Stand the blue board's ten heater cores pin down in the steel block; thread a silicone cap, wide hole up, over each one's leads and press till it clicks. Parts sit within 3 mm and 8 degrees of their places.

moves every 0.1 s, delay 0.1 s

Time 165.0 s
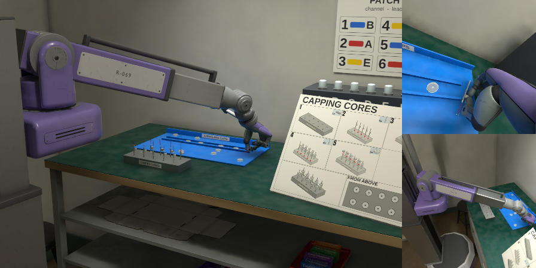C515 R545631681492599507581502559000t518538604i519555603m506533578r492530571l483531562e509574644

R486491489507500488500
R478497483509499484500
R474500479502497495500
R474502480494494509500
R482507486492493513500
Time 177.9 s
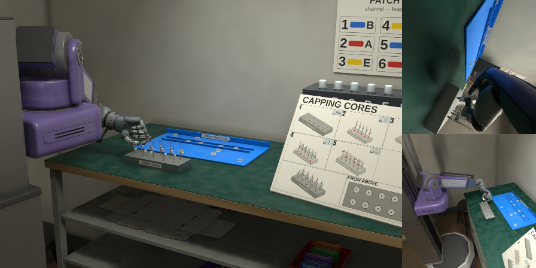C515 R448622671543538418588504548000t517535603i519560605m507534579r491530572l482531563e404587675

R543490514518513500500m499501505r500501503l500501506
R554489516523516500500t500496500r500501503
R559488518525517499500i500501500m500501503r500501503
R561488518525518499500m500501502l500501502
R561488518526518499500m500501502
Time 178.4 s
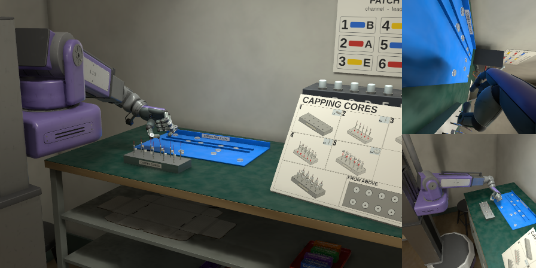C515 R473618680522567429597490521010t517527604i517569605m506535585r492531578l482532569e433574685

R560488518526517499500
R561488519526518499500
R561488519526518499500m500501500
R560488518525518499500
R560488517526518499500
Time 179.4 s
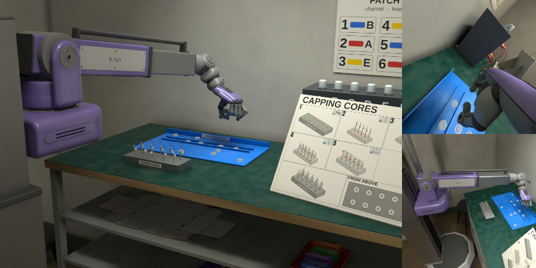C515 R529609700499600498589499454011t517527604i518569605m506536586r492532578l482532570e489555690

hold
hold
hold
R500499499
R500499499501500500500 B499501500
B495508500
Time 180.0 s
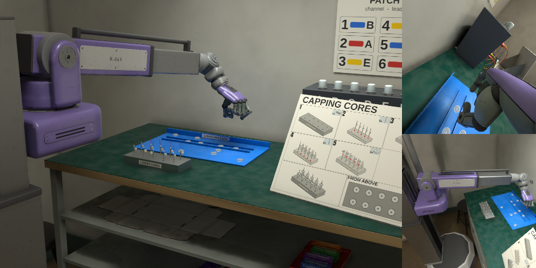C515 R531608700500600500588500453011t517527604i518569605m506536586r492532578l482532570e490555690

B488518500
B482527500
B482528500
B487520500
hold
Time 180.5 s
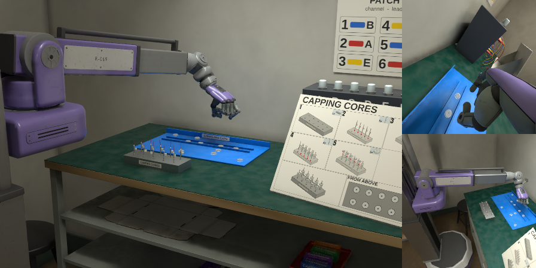C515 R517608701500600500588500453011t517527604i518569605m506536586r492532578l482532570e476555690

hold
hold
hold
hold
hold
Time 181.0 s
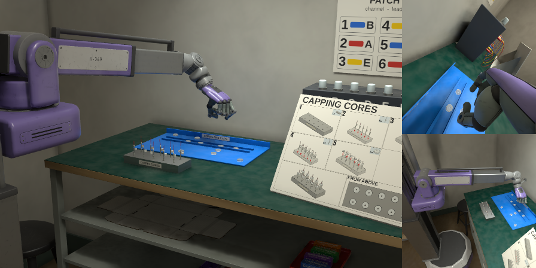C515 R517608701500600500588500453011t517527604i518569605m506536586r492532578l482532570e476555690

hold
R500507499
R500517499
R500532499
R500542499
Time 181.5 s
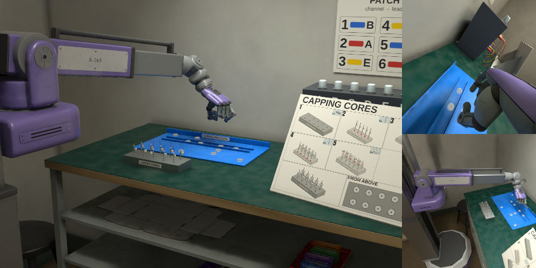C515 R516614701500600500588500453011t517527604i518569605m506536586r492532578l482532570e476561690

R500541499
R500532499
R500522499
R500512499
R500506499
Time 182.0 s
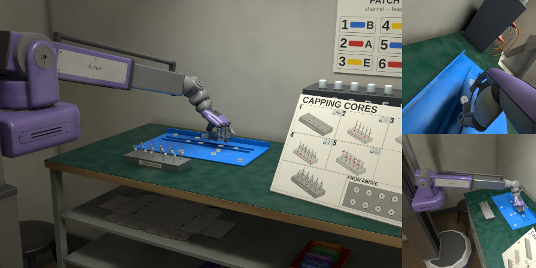C515 R517632701500600500588500453011t517527604i518569605m506536586r492532578l482532570e476575691

hold
hold
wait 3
R499498499
hold
hold
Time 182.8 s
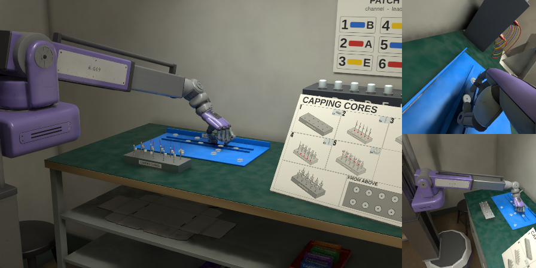C515 R516632701500600500588500453011t517527604i518569605m506536586r492532578l482532570e476575691

hold
R499502498
R499506498
R499506499
R500504499
R500502499
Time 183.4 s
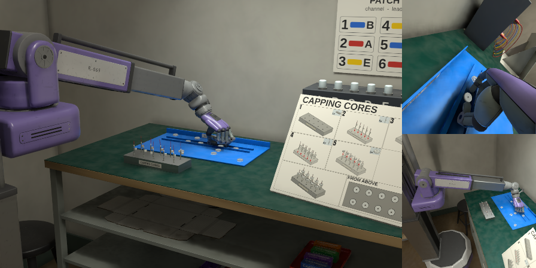C515 R516635701500600500588500453011t517527604i518569605m506536586r492532578l482532570e476578691

R500501499499500500500
hold
hold
Rt500502500i500499500
Rt500505500i500496500
hold
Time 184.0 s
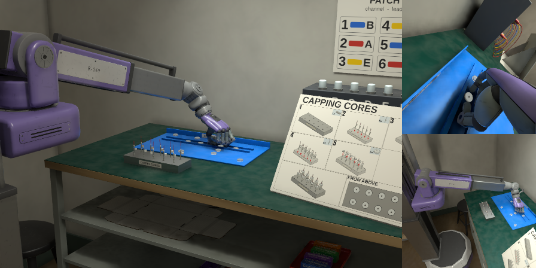C515 R516635701500600499588500453010t517527604i518568605m506536586r492532578l482532570e476578691

Ri500496500
Rt500502500i501496500
Ri501496500
Rt500498500i500499500
Rt500501499i500498499m500499498r500499498l501500499
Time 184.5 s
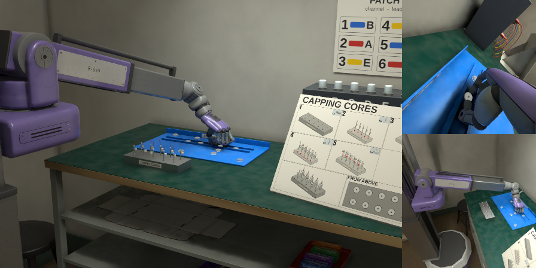C515 R516635701500600499588500453003t517531604i519563605m506536587r492532578l482532570e476578691

Rt501502498m500498496r500499496l501499496
R500499499t501505499i501496499m500498496l502499496
R500498499m500498496r500499496l502499496
R500497499m500498496r500499496l501499496
Ri500496498m500499496r500499496l501499496
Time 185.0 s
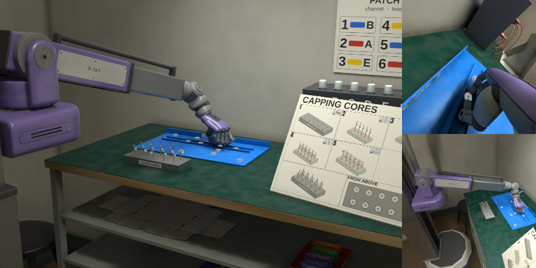C515 R516635701500600499588500453001t518532604i519562604m506534582r492530574l483531566e476577691

R500498499t500504498i500496498m500499496r500499496
Rt500505498i501495498m500499496r500499496l501500497
Ri501495498m500499496r500499496l501500497
Rm500499496r500499496
Rm500499496r500499496l500500498
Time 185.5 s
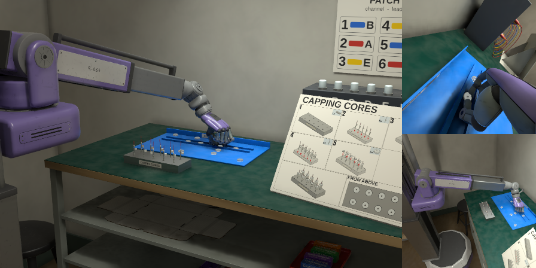C515 R516634701500600499588500453000t518533604i519561604m507532576r492529569l484530560e476577691

R500496499
R500492499m500500497r500500497l500501498
R500489500
R500488499
R495487491i501494497m500501498r499501497
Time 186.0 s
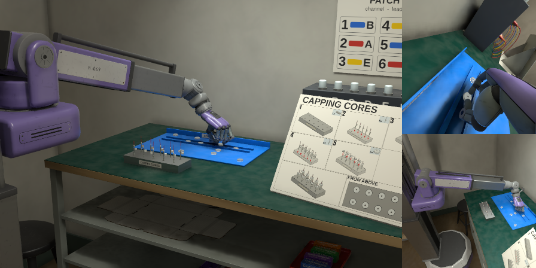C515 R516631701500600499588500453000t518533604i519561605m507532571r492528565l483531557e476574691

R489487482502499499500
R483485473507499497500
R480483467512499495500
R478482462519499493500
R477484461524500492500
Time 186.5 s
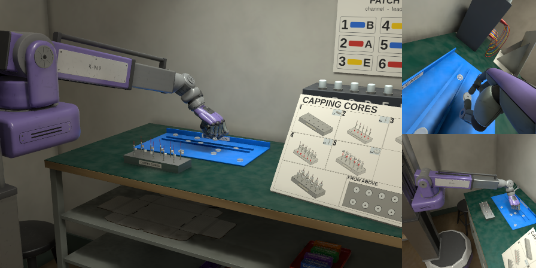C515 R509623689506599512589501454000t518533605i519561604m507533570r492529564l483531557e463567669

R474483458524505493500
R472482458518510496500
R471483456509518500500
R470484456499526504500
R468483456490533507500
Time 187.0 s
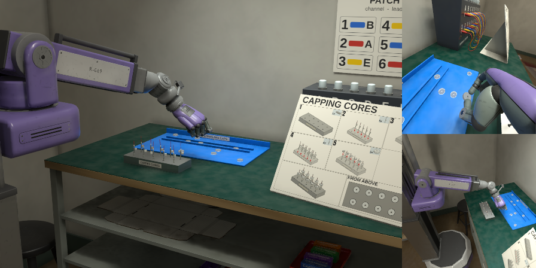C515 R494614668520590539578509439000t518533605i519561604m507533570r492529564l483531557e444560644

R469484457483536508500
R473488463482532507500
R479492471484524505500
R488498482490514503500
R496504491495506502500
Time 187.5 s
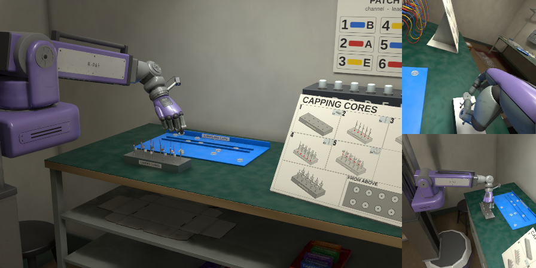C515 R480608647522597504536496407000t518533605i519561604m507533570r492529564l483531557e442556650

hold
hold
hold
hold
hold
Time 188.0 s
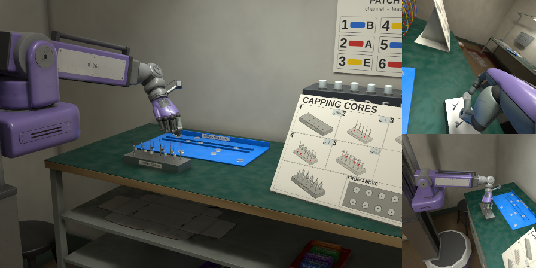C515 R479609646521598501533494406000t518533605i519561604m507533570r492529564l483531557e443557650

R500500499
hold
R500500500
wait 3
R501501499
R501503500
R502504500501500499500
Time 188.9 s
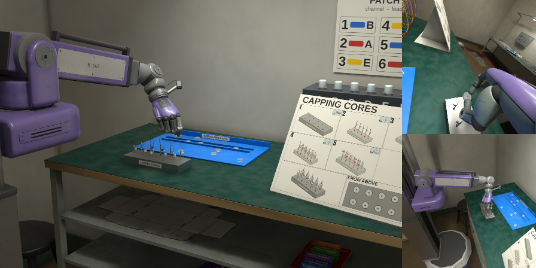C515 R480610646521598501533494406000t518533605i519561604m507533570r492529564l483531557e443558651

R502505500
R502505500501500499500
R502504501501500499500
R501504500
R501503500
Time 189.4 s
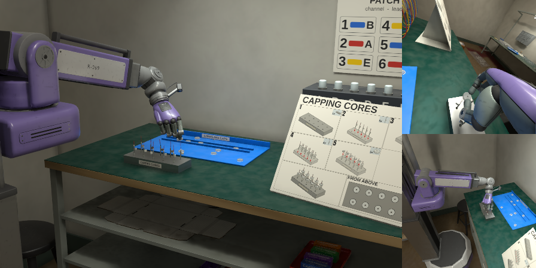C515 R481613647523597502533495406000t518533605i519561604m507533570r492529564l483531557e443560651

R501502499
R501502499
R501502499
hold
R502500500
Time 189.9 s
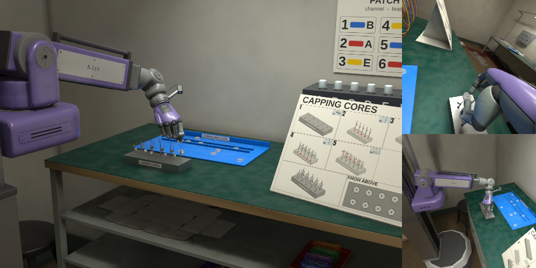C515 R481614647523597502533495406000t518533605i519561604m507533570r492529564l483531557e443561651

R502499500
R502499500
hold
hold
hold
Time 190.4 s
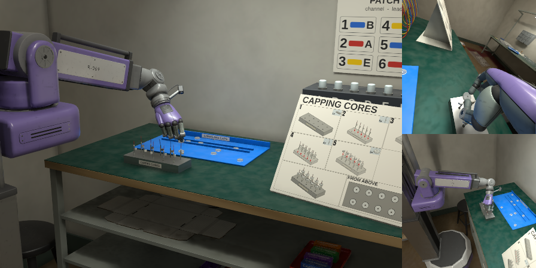C515 R482614647523597502533495406000t518533605i519561604m507533570r492529564l483531557e444561651

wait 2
R501500499
hold
R500501499
R500502499
hold
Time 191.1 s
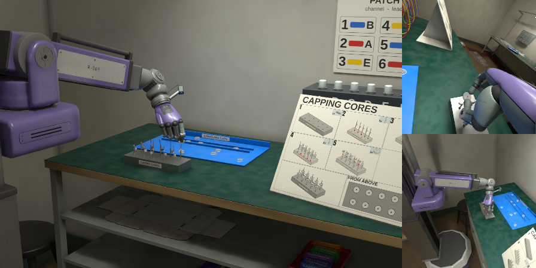C515 R482615647523597502533495406000t518533605i519561604m507533570r492529564l483531557e444562651

hold
hold
R500503499500500505500
R500508499499500509500
R500510500499500511500
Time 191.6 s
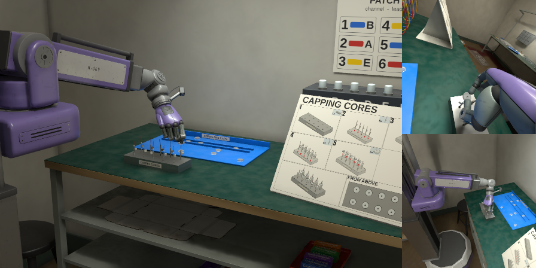C515 R482617647516599502533496406000t518533605i519561604m507533570r492529564l483531557e446562651

R500510500499500511500
R500508499499500508500
R499506499
R499505499
R500505499
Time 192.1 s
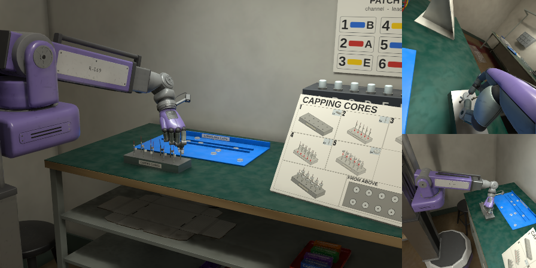C515 R481621647505600501534499406000t518533604i519561604m507533570r492529564l483531557e451565652

hold
hold
R500500500
R500499500t499504497
hold
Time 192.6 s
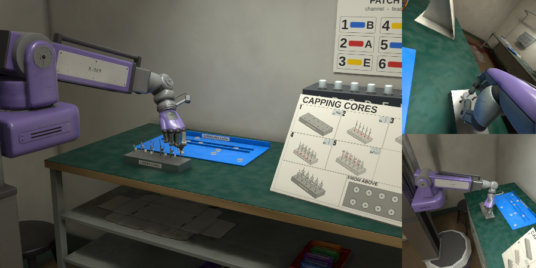C515 R481621647505600501534499406000t518533604i519561604m507533570r492529564l483531557e451565652

hold
hold
R500499499t500503498i501497498r500500499
R500498499t500501500i500499500r500500499
Rt500499500i500501500r499500500
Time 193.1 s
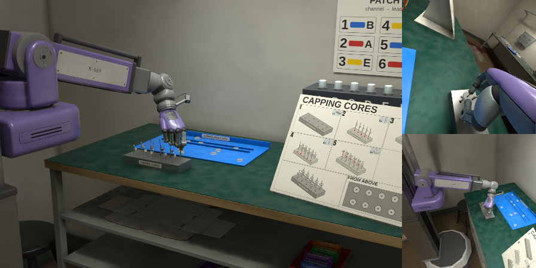C515 R481621647505600501534499406000t518534604i519561604m507533570r492529564l483531557e451564652

R500497500r499500500
R500495500t500498500i500502500r500500499
R500492499t500496500i499504501m500501507r500500504l500500502
R501486499t500494502i499507501m500502509r500499506l500499506
R502483501500499500500t500495501m500502509r500501509l500500510
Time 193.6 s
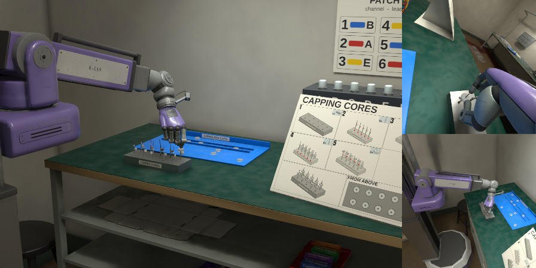C515 R481617647505600501534499406005t518529605i518566605m507533575r492529568l482531559e451561652

R508488507500496500500t500497499m500502506l500500506
R517495516500493500500m500501507l500502508
R530504528500488501500t500500499m500501507r500501503
R540512538499483501500r499501503l500501505
R546516543499480501500
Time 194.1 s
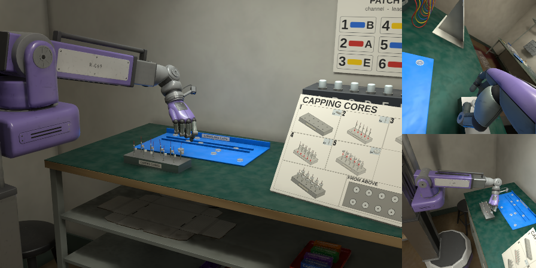C515 R493616658504600501550499413011t518526604i518569606m507535586r492530576l482532569e459561661

R548516545500479501500r500501502
R549516545500479501500
R548516545500479500500
R547516544500479500500
R544515542500480500500
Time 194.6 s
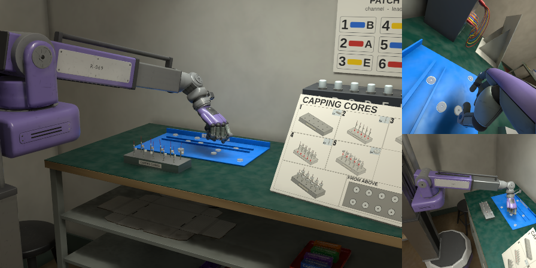C515 R519626682501600500579499438011t518527604i518569606m507536586r492531578l482532570e478570678

R535512533501485500500
R525510523501489500500
R513510511501494500500
R504510503
hold
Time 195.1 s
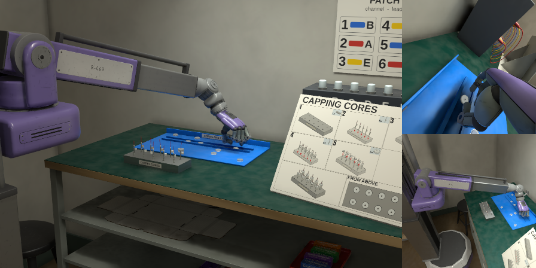C515 R530632693500600500588500452011t518527604i518569606m507536586r492531578l482532570e488575685

R500501499
hold
hold
R499502499
R499506499
R500506499
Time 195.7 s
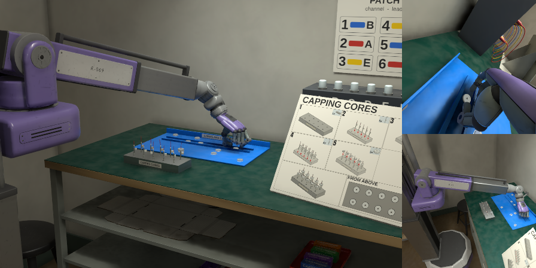C515 R530634693500600500588500452011t518527604i518569606m507536586r492531578l482532570e488577685

R500504499
hold
hold
Rt500502500i500499500
Rt500505500i500496500
hold
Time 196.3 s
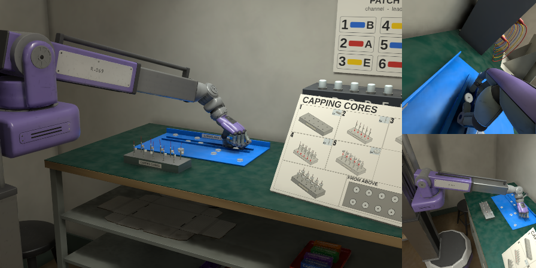C515 R530635693500600500588500452009t518528604i518568605m507536586r492531578l482532570e488578685

Ri500496500
Rt500502500i501496500
Ri501496500
Ri500498500
R500500500500499500500t500500499r500500499
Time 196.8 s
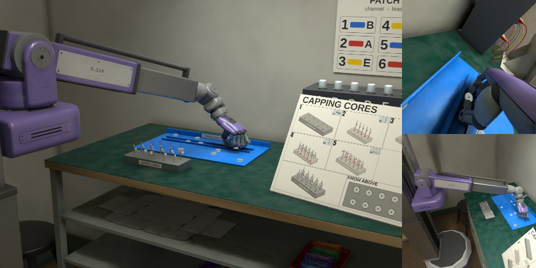C515 R530635693500600500588500452003t517531604i519563605m507536586r492531578l482532570e488578685

Rt500502498i500497499m500499497r500499496l501500497
R499499499m500498496l501499496
R499498499t501504498i501496498m500498496r500499496
Ri501495498m500498496r500499496l501499496
R500497499m500498496r500499496l501499496
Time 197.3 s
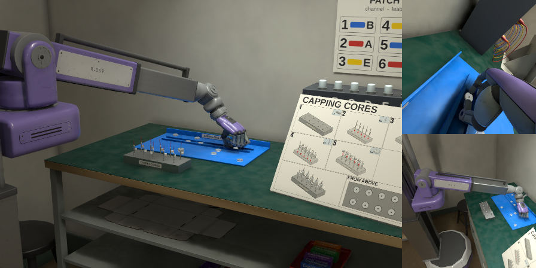C515 R530635693500600500588500453000t518532603i519561603m507534582r492530574l483531566e488578684

Rt500504499m500499496r500499496
Ri501495498m500499496r500499496l501500497
Rt500504499m500499496r500499496l501500497
Rt500504498m500499496r500499496l501500497
Rm500499496r500499496l501500497
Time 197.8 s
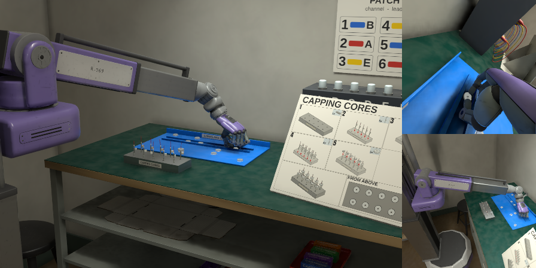C515 R530634693500600500588500453000t518533604i519561604m507532576r492529569l483530560e488577684

R500495499
R500491499m500500497r500500497l500501498
R499489500
R496489500
R488488494m500501498r499501497
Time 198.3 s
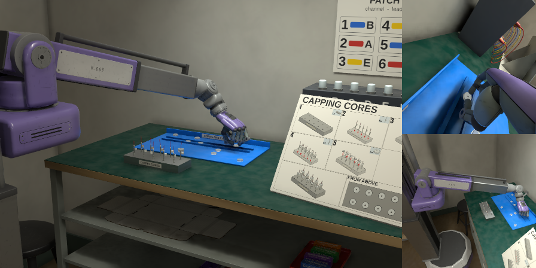C515 R529630693500600500588500453000t518533604i519561604m507531572r492528565l483531557e487574684

R478486486502500499500
R469484480507500497500
R465483476513500495500
R462483472521501493500
R461484471526502493500
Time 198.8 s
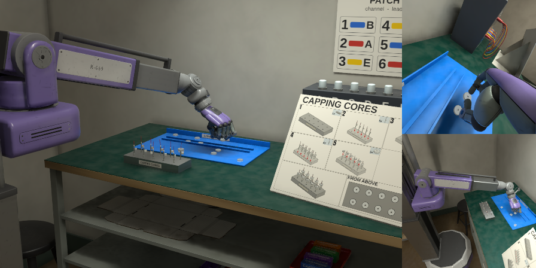C515 R514622684508598519588502453000t518533604i519561604m507532570r492529564l483531557e468567666

R458484469525507495500
R457484468520513499500
R454483467510521504500
R454484466500527508500
R453484465491533509500
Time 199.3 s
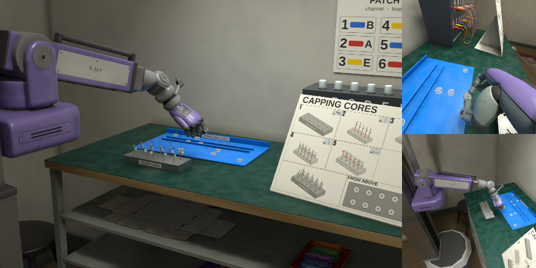C515 R490613668519589540571516431000t518533604i519561604m507532570r492529564l483531557e444559645

R453484465484537510500
R461487470481533508500
R471491475483525506500
R483498483489515504500
R493504491494506503500
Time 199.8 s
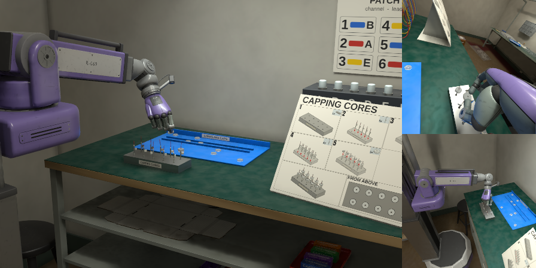C515 R471608652522597507527501404000t518533604i519561604m507532570r492529564l483531557e437555653

hold
R500501500
hold
hold
hold
R501501500
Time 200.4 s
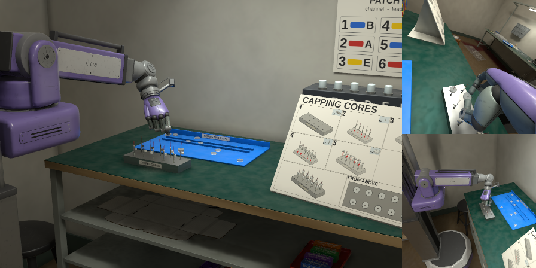C515 R471610651520598504526499403000t518533604i519561604m507532570r492529564l483531557e438556654

R502503500501500500500
R502504500
R502503500
R502503501
R502504501501500501500
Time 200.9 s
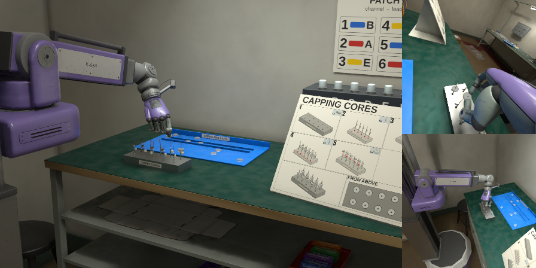C515 R472612652520598505526500403000t518533604i519561604m507532570r492529564l483531557e438558654

R502504500
R502503500501500500500
R501502500
R501502500
R501502499
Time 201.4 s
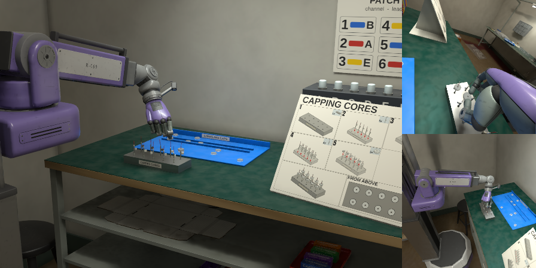C515 R472614652519598506526501403000t518533604i519561604m507532570r492529564l483531557e439559654

R500502499
R501501499
R502500500
hold
hold
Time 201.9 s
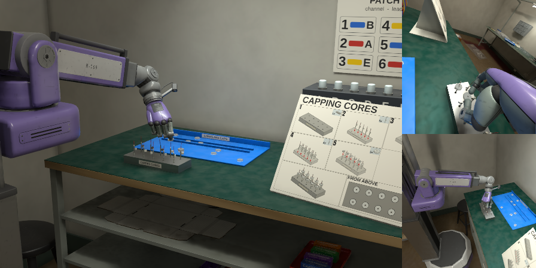C515 R473614652519598506526501403000t518533604i519561604m507532570r492529564l483531557e440560655

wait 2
R500500499
R501501499
hold
R500501500
hold
